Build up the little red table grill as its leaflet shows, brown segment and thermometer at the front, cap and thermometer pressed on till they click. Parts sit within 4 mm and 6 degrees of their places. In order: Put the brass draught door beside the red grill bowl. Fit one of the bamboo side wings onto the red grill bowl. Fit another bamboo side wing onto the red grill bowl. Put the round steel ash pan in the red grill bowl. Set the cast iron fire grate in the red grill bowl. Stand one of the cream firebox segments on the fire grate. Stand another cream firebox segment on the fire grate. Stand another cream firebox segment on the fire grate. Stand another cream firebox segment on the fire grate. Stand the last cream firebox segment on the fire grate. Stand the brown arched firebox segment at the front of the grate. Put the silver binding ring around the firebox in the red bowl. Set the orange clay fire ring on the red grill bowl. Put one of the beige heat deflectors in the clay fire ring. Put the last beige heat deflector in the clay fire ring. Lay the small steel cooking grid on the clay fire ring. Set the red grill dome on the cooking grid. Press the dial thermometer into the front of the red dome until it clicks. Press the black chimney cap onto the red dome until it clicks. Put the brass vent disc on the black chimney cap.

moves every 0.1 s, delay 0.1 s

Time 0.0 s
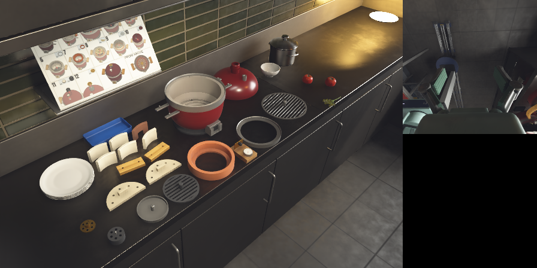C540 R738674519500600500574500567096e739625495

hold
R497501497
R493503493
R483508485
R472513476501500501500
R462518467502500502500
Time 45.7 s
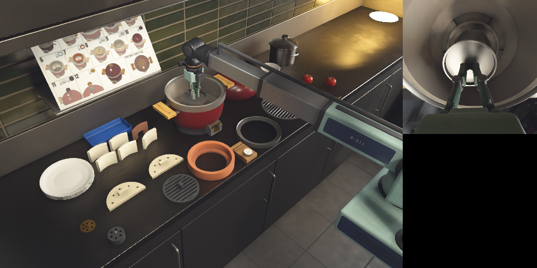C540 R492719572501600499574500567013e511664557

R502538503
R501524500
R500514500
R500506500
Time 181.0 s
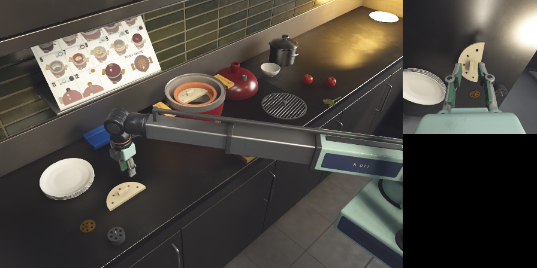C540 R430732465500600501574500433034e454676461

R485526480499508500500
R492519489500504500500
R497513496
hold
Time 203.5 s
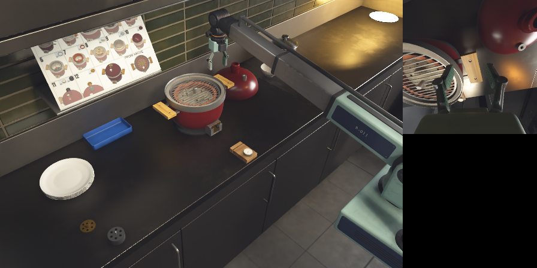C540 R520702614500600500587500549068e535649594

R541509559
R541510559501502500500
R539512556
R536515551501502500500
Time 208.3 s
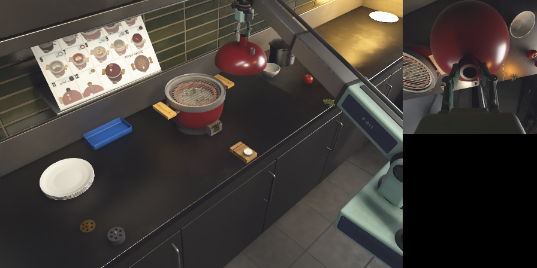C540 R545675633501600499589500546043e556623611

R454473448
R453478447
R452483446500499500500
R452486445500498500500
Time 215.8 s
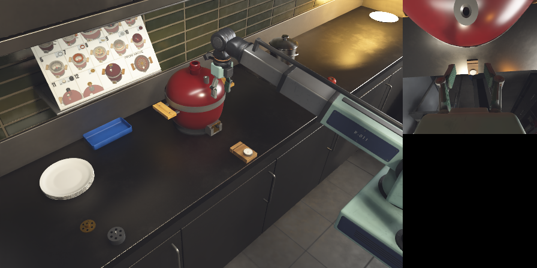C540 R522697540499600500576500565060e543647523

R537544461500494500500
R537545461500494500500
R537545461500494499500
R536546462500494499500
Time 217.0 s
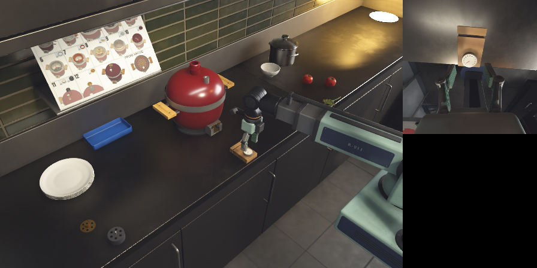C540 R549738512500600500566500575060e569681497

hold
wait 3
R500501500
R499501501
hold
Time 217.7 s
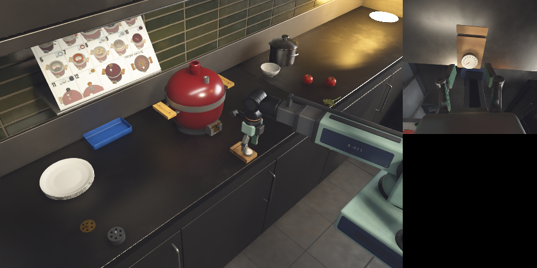C540 R549739512500600500566500575060e569682497

R499501501
hold
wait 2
R500503500500499500500
R500507500
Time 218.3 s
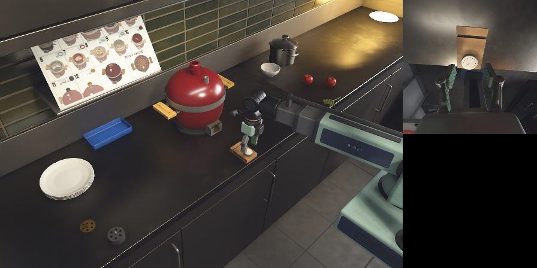C540 R549740512500600500566500575060e569682497

R499513500
R499517500
R499517500
R500513500
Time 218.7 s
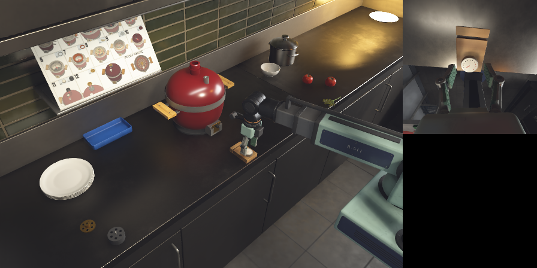C540 R549744512500600500565500576060e569686497

R500508500
hold
hold
hold
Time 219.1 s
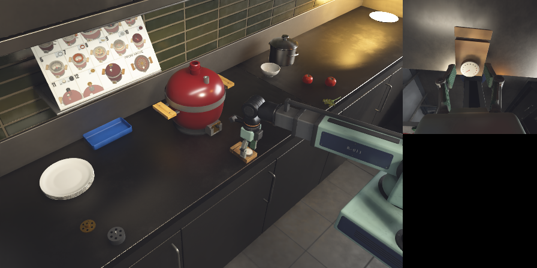C540 R549746512500600500565500576060e569688497

R500500500500500500460
R500500500500500500460
R500500500500500500460
R500500500500500500460
R500500500500500500490
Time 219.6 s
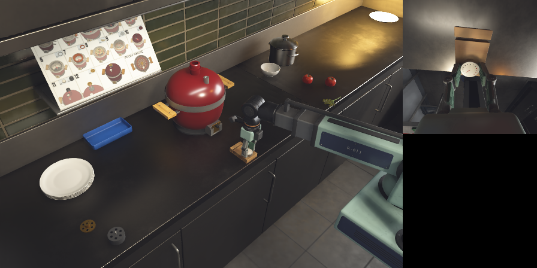C540 R549746512500600500565500576038e569688497

R500500500500500500490
R500500500500500500490
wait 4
R500493500
R500484500
R497468503
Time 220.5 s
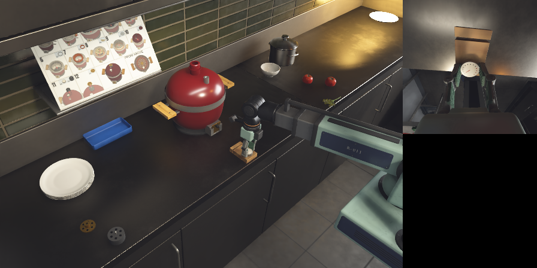C540 R549745512500600500565500576038e569686497

R494455507
R487445515
R480441522
R474440529
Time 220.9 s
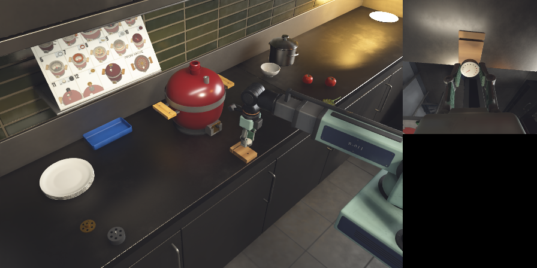C540 R546731515500600500565500576038e567677499

R470441533
R468443536
R466444537
R466445538
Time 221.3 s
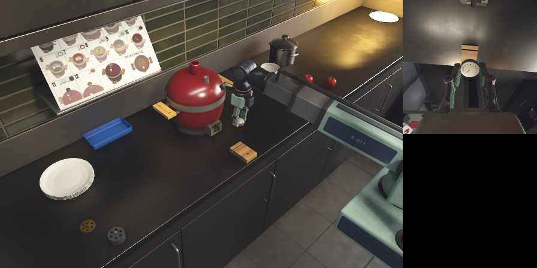C540 R535710527500600500565500576038e555657511

R465446538
R465447539
R465447539
R465449540500499500500
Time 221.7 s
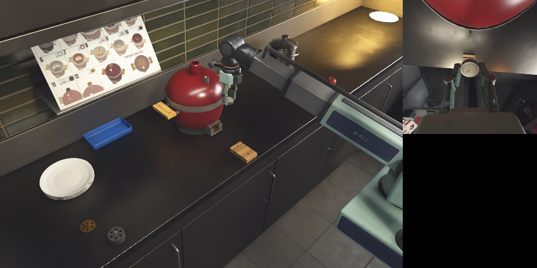C540 R525695537500600500565500576038e546645521

R464450540
R462454542
R462459542
R466471538
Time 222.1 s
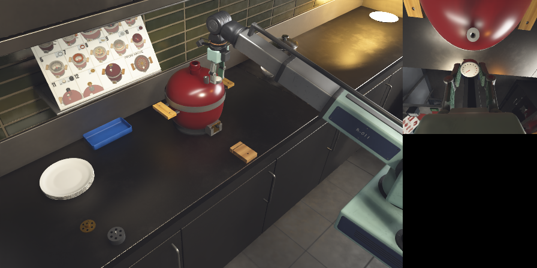C540 R514679550500600500564500576038e534631534

R472485531
R482500519
R491511510
R497514504
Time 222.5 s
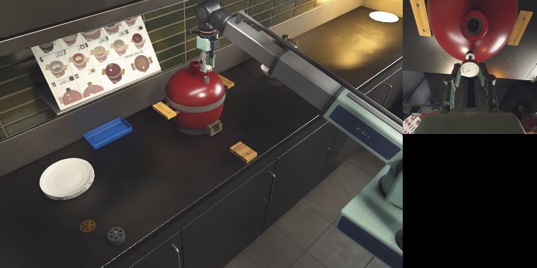C540 R505674560500600500564500577038e524624544

R499511501
hold
R500503500
hold
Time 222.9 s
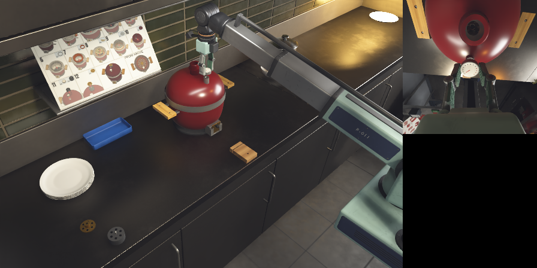C540 R504678560500600500564500577038e523627545

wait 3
R500501500
R500503501500501501500
R500504501
R500506500
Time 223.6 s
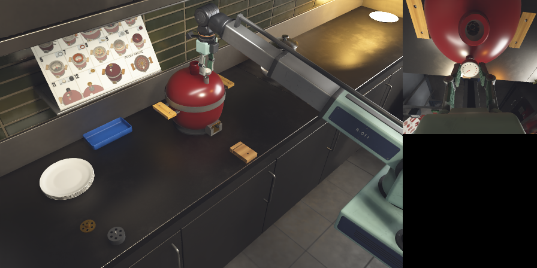C540 R504678560500600500565500576038e523628545

R500506500
R500507500
R500506500
R500507500
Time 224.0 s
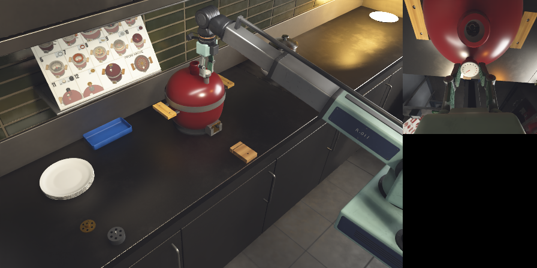C540 R505680561499600500565500576038e524630545

R500508500
R500509500
R500508500
R500509500
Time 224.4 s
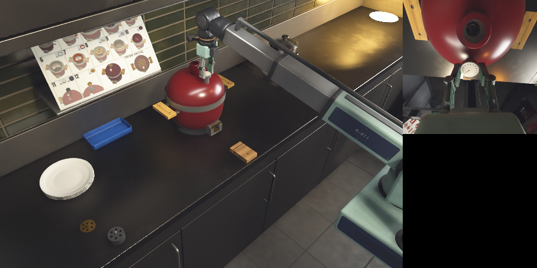C540 R505682561499600500565500576038e524631545

R500511500500500499500
R500512500
R500512500
R500512500
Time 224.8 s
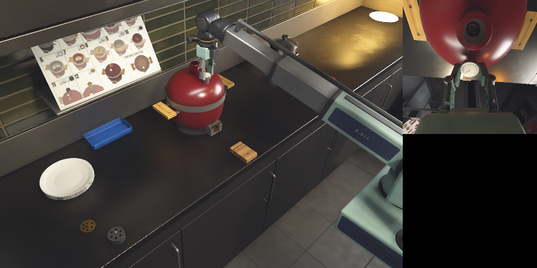C540 R505683560499600501565500576038e523633545

hold
R499501501500500500500
hold
hold
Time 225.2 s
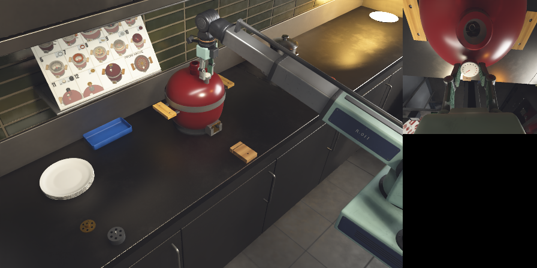C540 R504683560499600501565500576038e523633545

hold
hold
hold
R500501500500500500515
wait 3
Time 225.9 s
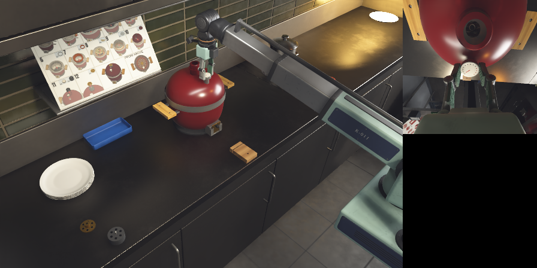C540 R504683561499600501565500576041e523633545

hold
R500496500
R500489500
R499483497
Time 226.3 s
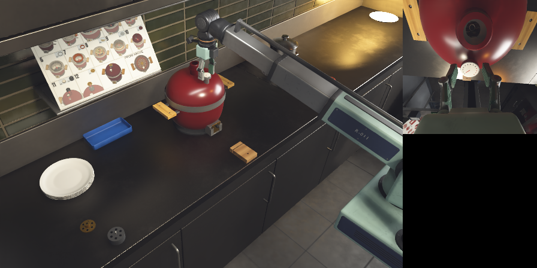C540 R504682561499600501565500576053e523632545

R497480494
R491484482
R483489467500501500500
R476497452
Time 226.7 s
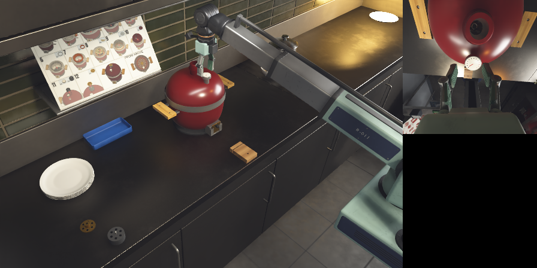C540 R502677556499600501565500576053e521627541

R471503443
R469509438500502500500
R468513437
R468516436499502500500
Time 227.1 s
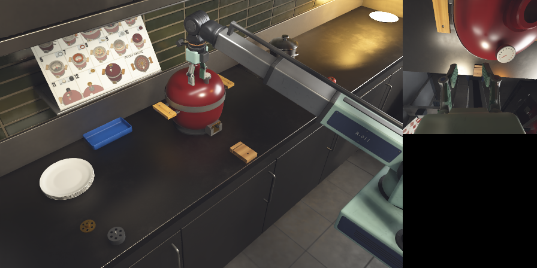C540 R494678539500600501566500575053e515628528

R468519437
R468521438499502500500
R468524438
R468526439
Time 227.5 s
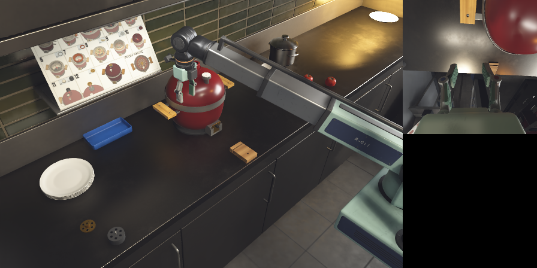C540 R484684519500600500568500574053e506633510

R468528439500501500525
R469529440500501500500
R469529440500502500500
R469530441
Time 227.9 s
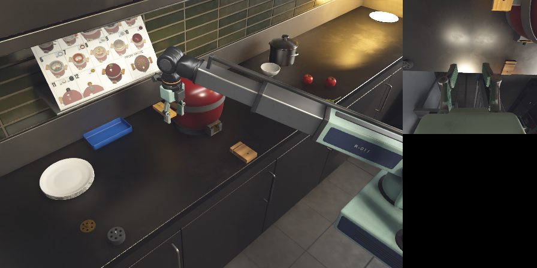C540 R473693499500600501569499573059e497640493

R469530441
R469530441499501501500
R469530440499502500500
R469529440
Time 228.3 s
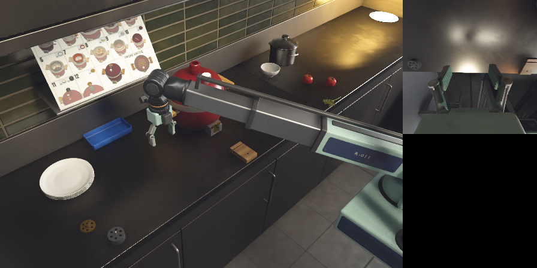C540 R463703480500600500570500571078e488649476

R469529440
R469529440500501500500
R469528440500502501500
R469528440
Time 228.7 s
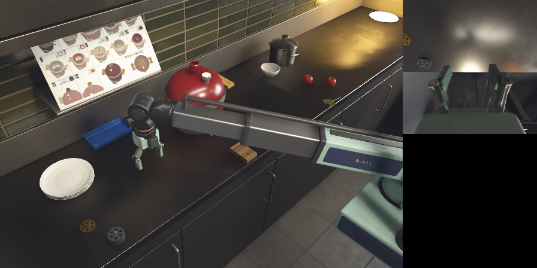C540 R452714458500600501571499570078e477660454

R469528440
R469528440499501500500
R469528440499502500500
R468528440
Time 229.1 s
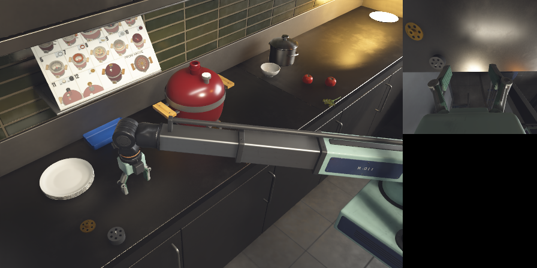C540 R443722441500600500572500569078e470665442

R469530440
R471532443500501500500
R473535449
R479534460500501500500
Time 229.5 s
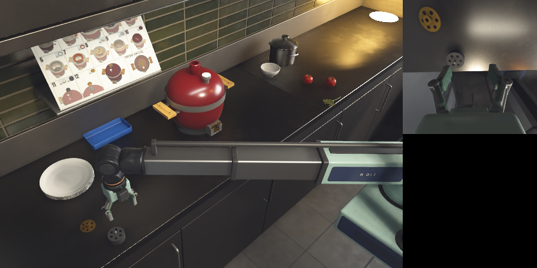C540 R434731422500600500574500568078e460674425

R486530473
R493523486
R497515494
R499508498
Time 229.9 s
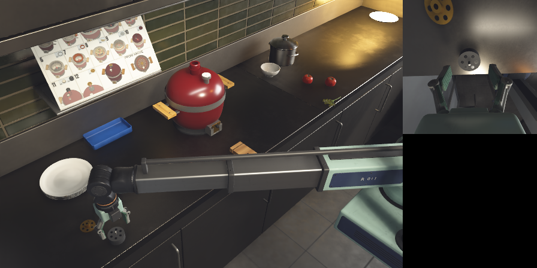C540 R429741413500600500574499567078e454684415

hold
hold
hold
R500501500
R500504500
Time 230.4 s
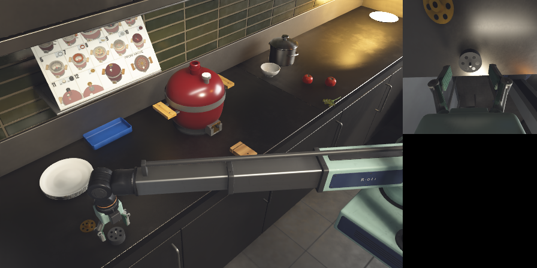C540 R429742413500600500574500567078e454685415

R500509501500501500500
R500516501
R500521501
R500521501
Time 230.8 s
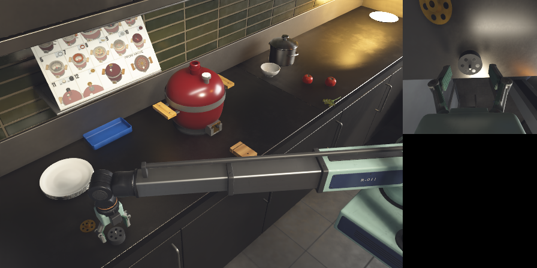C540 R429747413500600500575500567078e454689415

R500517501
R500511500
hold
hold
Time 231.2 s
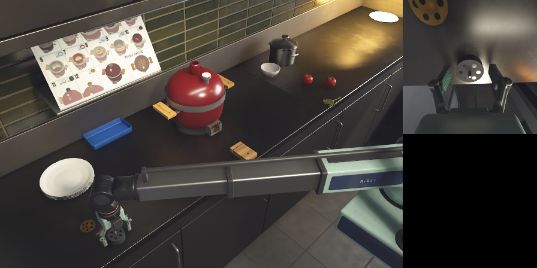C540 R429751413500600500575500567078e454692415

hold
R500500500499500500460
R500500500499500500460
R500500501500500500460
R500500500500500500460
